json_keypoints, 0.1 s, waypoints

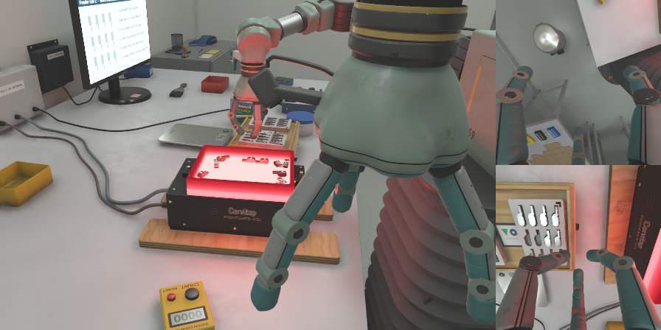R 511 -341 137, 0 0 -100, 62 78 0, 30, tips 0 -23 146, 20 11 147, -20 12 147. L 399 390 326, 0 0 -100, 0 -100 0, 142, tips 0 82 147, 71 -41 147, -71 -41 147. Base. Camera 477 626 517, 4 -89 -45, -100 -5 2
{"right": {"points": [511.2, -340.9, 257.4, 495.8, -360.3, 137.4, 526.9, -321.4, 137.5], "thumb": [0.0, -22.7, 146.5], "index": [20.0, 11.4, 146.8], "middle": [-19.9, 11.5, 146.8]}, "left": {"points": [399.0, 389.6, 446.3, 398.8, 308.5, 326.4, 398.7, 470.6, 326.3], "thumb": [0.0, 82.0, 146.6], "index": [71.1, -41.1, 146.5], "middle": [-71.1, -41.0, 146.5]}, "base": [0.0, 0.0, 0.000]}

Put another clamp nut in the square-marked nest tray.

{"right": {"points": [511.7, -334.7, 265.2, 498.7, -351.6, 145.1, 525.6, -317.6, 145.2], "thumb": [0.0, -17.7, 146.5], "index": [15.0, 8.4, 146.8], "middle": [-14.9, 8.5, 146.8]}, "left": {"points": [398.8, 389.4, 446.4, 398.6, 308.3, 326.4, 398.5, 470.4, 326.4]}, "base": [0.8, 0.8, -0.001]}
